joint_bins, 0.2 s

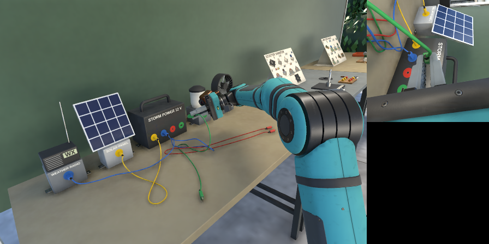R joints 56 24 81 73 93 -27, 683 -549 148, 72 64 -27, 8 30 95, 9. Camera 216 217 500, 52 -76 -39, -84 -53 -9

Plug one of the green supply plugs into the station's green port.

128 130 135 143 110 140 10
